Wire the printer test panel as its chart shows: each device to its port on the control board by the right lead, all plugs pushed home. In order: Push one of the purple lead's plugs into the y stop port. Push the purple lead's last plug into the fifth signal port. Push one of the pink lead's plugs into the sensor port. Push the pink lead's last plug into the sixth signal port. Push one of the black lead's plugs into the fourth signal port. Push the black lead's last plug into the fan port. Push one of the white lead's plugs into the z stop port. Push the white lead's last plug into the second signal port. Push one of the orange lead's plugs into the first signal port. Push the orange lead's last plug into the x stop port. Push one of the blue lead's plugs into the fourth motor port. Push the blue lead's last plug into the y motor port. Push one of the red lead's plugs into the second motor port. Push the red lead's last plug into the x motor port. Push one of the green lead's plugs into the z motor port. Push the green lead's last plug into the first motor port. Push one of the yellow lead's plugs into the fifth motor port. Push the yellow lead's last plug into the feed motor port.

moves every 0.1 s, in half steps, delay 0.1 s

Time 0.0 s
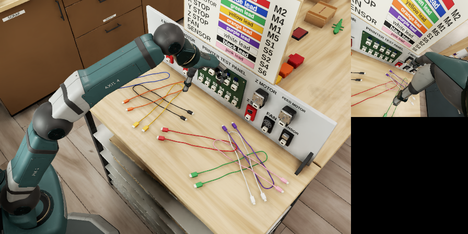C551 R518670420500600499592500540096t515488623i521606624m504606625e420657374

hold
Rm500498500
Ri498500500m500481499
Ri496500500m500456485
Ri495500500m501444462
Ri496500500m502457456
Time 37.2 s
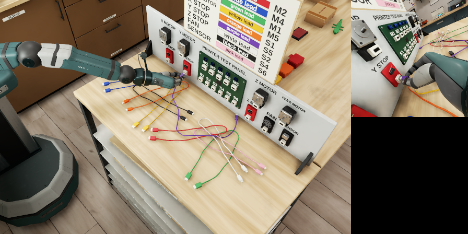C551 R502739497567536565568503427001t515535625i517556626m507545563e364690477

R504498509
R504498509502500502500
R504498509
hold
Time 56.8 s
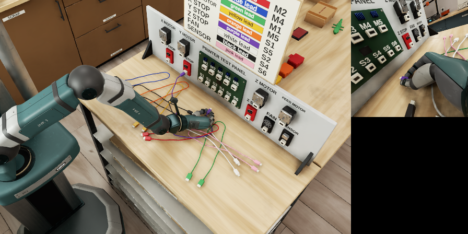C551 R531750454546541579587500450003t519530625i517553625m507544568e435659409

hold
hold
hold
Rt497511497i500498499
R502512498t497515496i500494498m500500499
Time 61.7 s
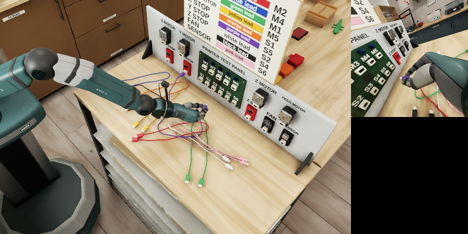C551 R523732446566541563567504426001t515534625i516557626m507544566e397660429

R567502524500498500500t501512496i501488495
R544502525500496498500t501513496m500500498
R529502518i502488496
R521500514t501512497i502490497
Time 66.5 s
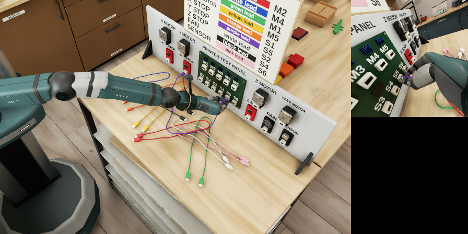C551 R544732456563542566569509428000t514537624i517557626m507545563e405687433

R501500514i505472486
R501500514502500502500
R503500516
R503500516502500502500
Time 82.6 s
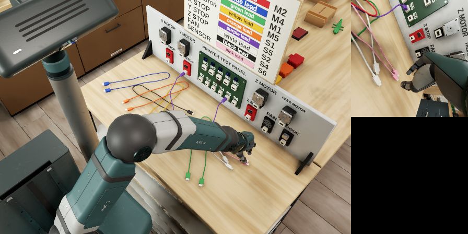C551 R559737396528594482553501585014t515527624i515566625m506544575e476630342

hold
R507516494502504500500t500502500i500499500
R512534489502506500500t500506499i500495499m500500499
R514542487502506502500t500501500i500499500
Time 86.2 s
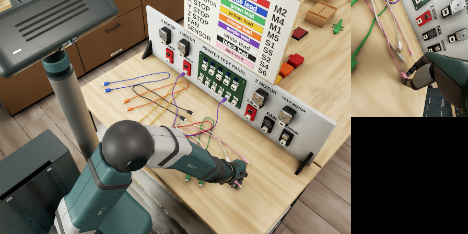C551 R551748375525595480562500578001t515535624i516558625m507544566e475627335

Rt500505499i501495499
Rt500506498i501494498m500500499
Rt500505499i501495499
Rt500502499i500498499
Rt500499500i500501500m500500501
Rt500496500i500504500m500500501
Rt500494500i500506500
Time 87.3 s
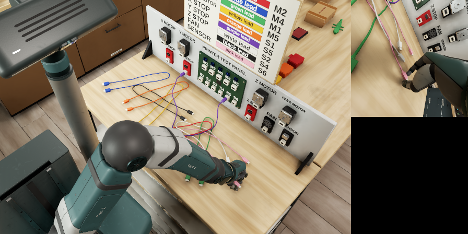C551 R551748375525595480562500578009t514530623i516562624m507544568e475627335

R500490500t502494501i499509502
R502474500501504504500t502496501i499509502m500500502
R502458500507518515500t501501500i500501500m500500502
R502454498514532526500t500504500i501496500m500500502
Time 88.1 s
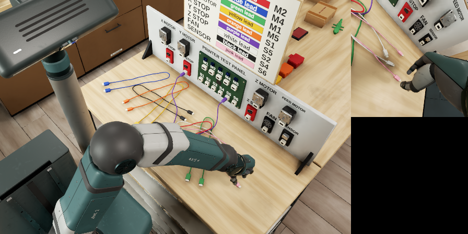C551 R551737375501599485579508560016t516526625i515568626m506544572e470624332

R505474495512560536500m500500501
R505482495510560535500
R503490495507560533500
R503498495505560532500
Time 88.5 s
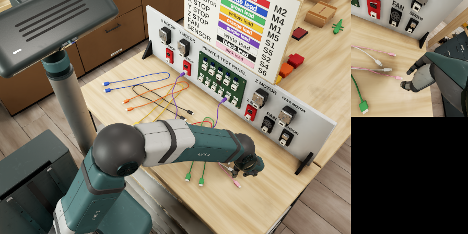C551 R550729374468595504593531519014t516526625i515567626m506544574e472625331

R503502495501562533500
R503502493499562531500m500500501
R501502494496562529500
R499502496493562526500
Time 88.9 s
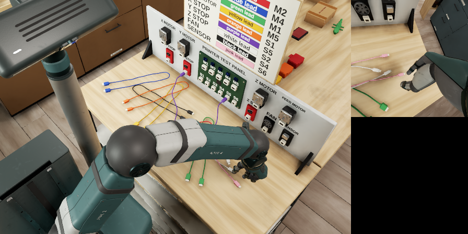C551 R550729374453585523583551479014t516527625i515567626m506544574e478628333

R500502498491562524500
R500502498489562525500
R498500498485560524500
R498500498482560522500
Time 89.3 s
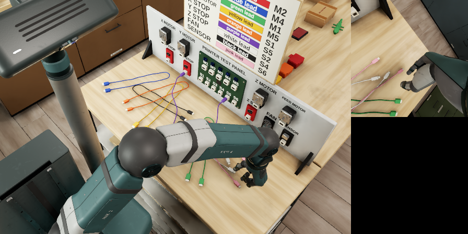C551 R550729374452578540554562443014t516527625i515567626m506544574e483632335

R496500501480558523500
R496500501476558522500
R496502501474556520500
R497504503471554519500
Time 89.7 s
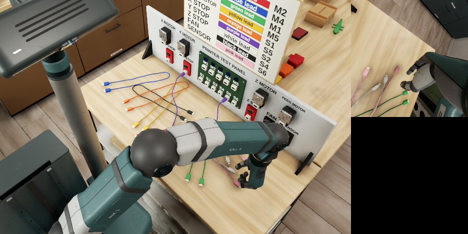C551 R549729374458578547520558421014t516527625i515567626m506544574e488638338

R499508504469552517500
R499514504466552514500
R499520504462550512500
R499524506460548513500
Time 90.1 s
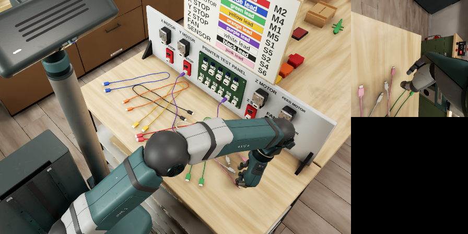C551 R549731375468584543474536410014t516527625i515567626m506544574e494646342

R501526506459544511500
R501526506463538508500
R501520504470528504500
R500514502479520505500
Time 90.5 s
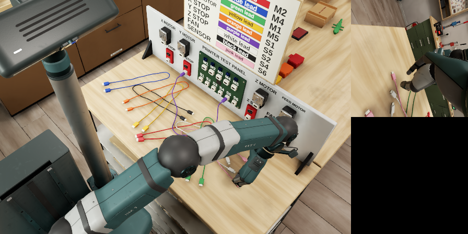C551 R550736376474593527444508417014t516527625i515567626m506544574e500658348

R500508500488510503500
R500504500
hold
hold
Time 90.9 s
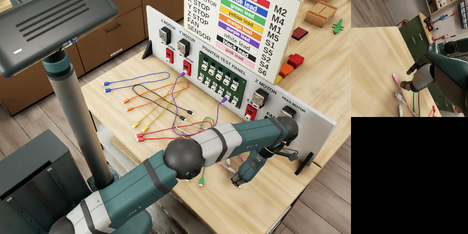C551 R550738376474595520437499422014t516527625i515567626m506544574e502664350

hold
hold
R502498498
hold
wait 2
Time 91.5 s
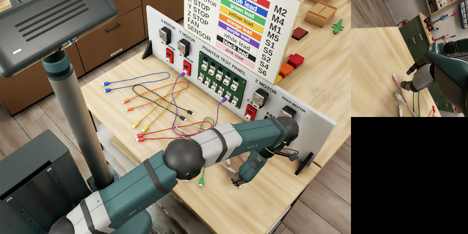C551 R550738376474595520437499422014t516527625i515567626m506544574e502664350

R498506500495508495500
R497514503489516488500
R495522505482526481500
R495526505479530478500
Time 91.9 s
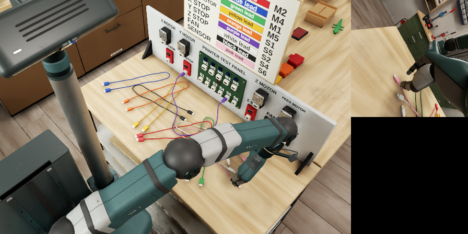C551 R550740376479596518433499426014t516527625i515567626m506544574e502663350

R495528503484524483500
R496528501492514490500
R500526500495508495500
R502524500t499505500i500493500
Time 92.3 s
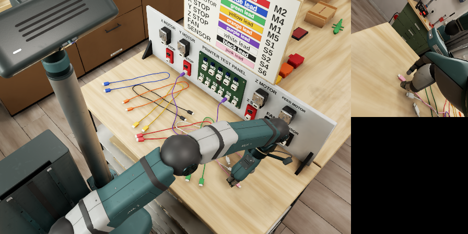C551 R549745376493599509421500438014t516527625i515567626m506544574e500662351

R500516500500500500500
R500508500t500505500i501492500
Rt500505500i501491499
Rt500505500i501490499
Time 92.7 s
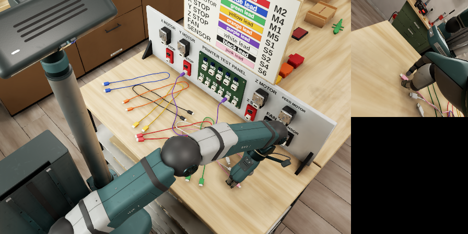C551 R549748376493599508420500440008t515531625i515564627m506544574e501663351

Rt500505500i501489499
Rt500505500i502489499
Rt500505500
Rt500504499i502489497m500500499
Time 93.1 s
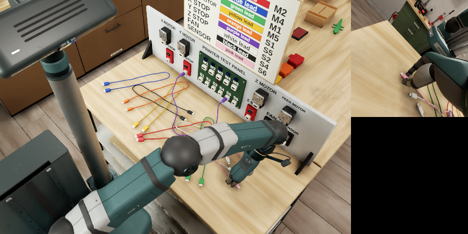C551 R549748376493599508420499440002t515535625i515560628m506544574e501663352

Rt501507497i502487496m500500497
Rt501510496i502485495
Rt502511496i502487495m500500497
Rm500500497
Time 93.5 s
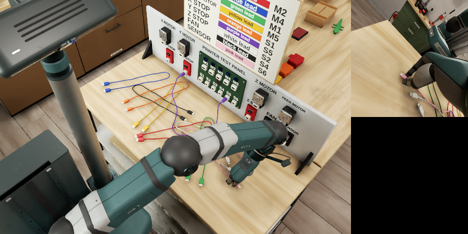C551 R549748376494599508420500440000t514535625i516555626m506544572e501663351

Ri502488496m500500497
hold
R502504502i502489496m500500497
R504492501
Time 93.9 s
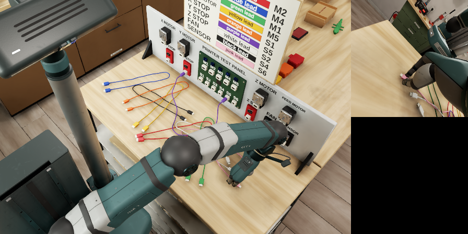C551 R549748376494599508420500440000t514534625i516555626m506544569e501663351

R506478501504496501500
R505472497516484499500t503514496m500500497
R503478493530470496500
R505484493540456493500
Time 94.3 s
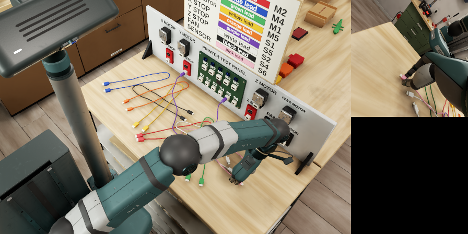C551 R550744376494599515425506434002t515533625i517554626m507544565e500660350

R507486494543446491500m500501498
R509488494543442489500
R509488494540438485500
R509490496537436484500
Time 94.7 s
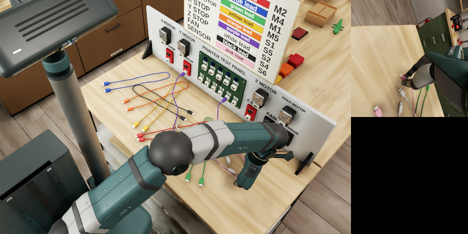C551 R552741376488590541457533416002t515533625i517554626m507545563e495649344

R508492498533434481500
R508492500530432479500
R510494500525432476500
R510496500521430475500
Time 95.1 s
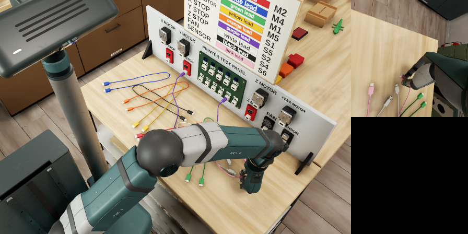C551 R553739376478582553498554416002t515533625i517554626m507545563e490640339

R511496502517428474500
R509498502514428472500t504515496i501491497
R509500502510428471500
R509500504506428470500
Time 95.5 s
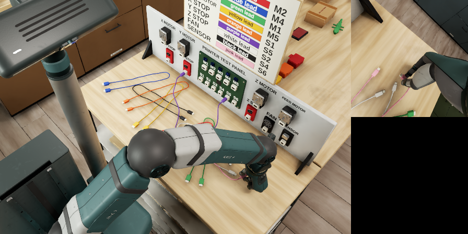C551 R555739376465581547554559440002t516532625i517554626m507545563e486635336

R507502505503428467500
R506504507499426466500
R505504505494426464500t500515495
R506506507492428463500
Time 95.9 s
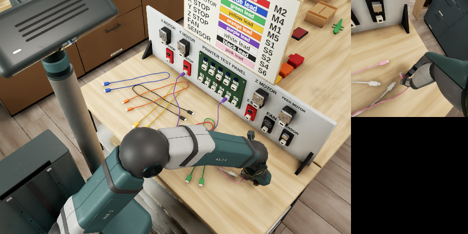C551 R557740377463588531585545474002t518532625i516554626m507545563e482632335

R504508507488428462500
R499510506485430460500
R499512506483432459500
R499510506481440461500
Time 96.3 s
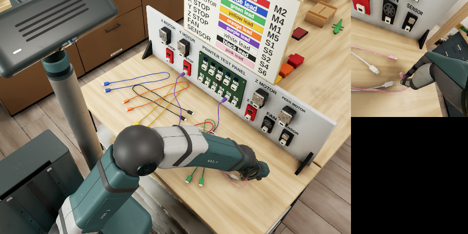C551 R558742377479597508596519521002t518532625i516554626m507545563e480630335

R499512506483450467500t498515495i501492497
R499518504487466476500
R498522502493482485500
R498524500497492495500
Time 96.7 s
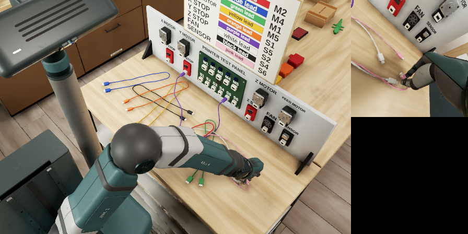C551 R559744377503600492585502553002t517532625i516554626m507545563e479630335

R498524500
hold
hold
R500510500
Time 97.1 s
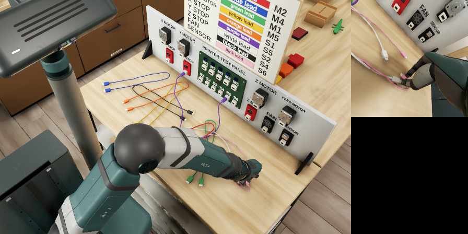C551 R559748378506599491583500556002t516533625i516554626m507545563e480631336

hold
R500510498502502500500
R502510498507510503500t501513497i501493498
R504512499512520508500t501511497i501494498
R508514498519528510500i501495498m500500501
R510514498523536509500t502510497
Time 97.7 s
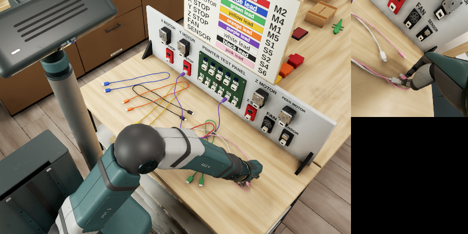C551 R559748378503600495586500551003t515532625i516554626m507545563e480631336

R512514497524538509500t503511498m500499502
R512514497526538509500t503511498i500497499m500499502
R512514497528538506500t503510498i501496498m500499502
R512516497528538504500m500500502
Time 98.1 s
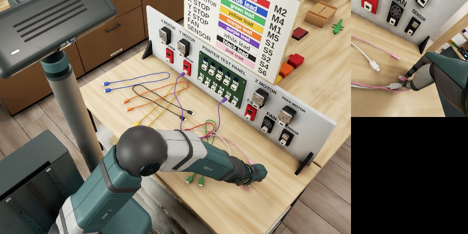C551 R561748378497600509595500530004t513530625i517552626m507545564e481632335

R512516497529538502500
R511518495531536501500t504511498
R511518495533536499500
R511520495532534497500i500498499m500500501
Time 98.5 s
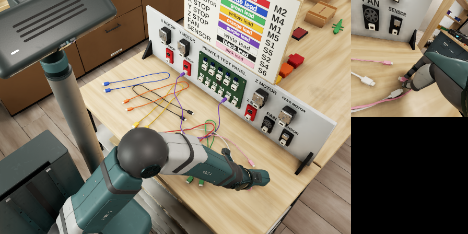C551 R563747377500595532600500501004t512529625i517551625m506544567e482632334

R511520494534532495500
R511522494535530492500
R510522492535530490500
R512522489536528488500
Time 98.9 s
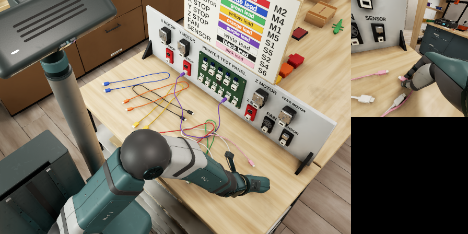C551 R565748377512585552598500478004t515529625i517551625m506544567e484633334

R514520487536526486500
R514520487535522484500
R513518485537520482500
R513518485537518482500
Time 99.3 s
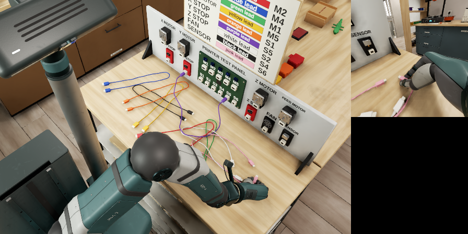C551 R567749377529567568592500461004t519528626i517550625m506544567e488637335

R514518487535516482500
R512518487532512485500
R508516490520508489500
R507514492511504495500
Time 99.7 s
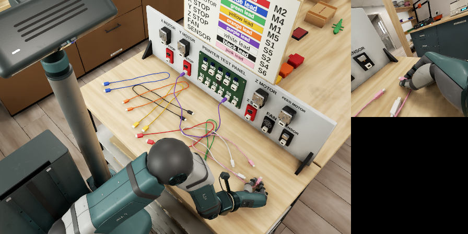C551 R570750375544544578587500451005t519527626i517549625m506544567e496646337

hold
hold
Ri500501500
hold
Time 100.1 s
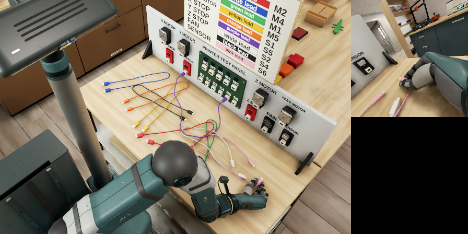C551 R571750374547538580586500450005t519527626i517548625m506544567e498648337

Rt497515497m500500501
R502510498t497519495i500496498m500500499
R502508498t498522494i501494497m500500498
R502496498i501493497m500500497
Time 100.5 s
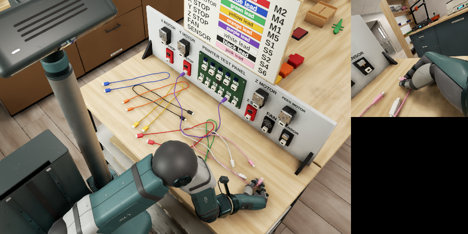C551 R571750374547538580586500449005t519527626i517549625m506544567e498648337

R502480498i501494497m500500497
R504452499i501493497
R509434502t500517496i501496498m500501498
R523432509t500513497i500499499m500501500
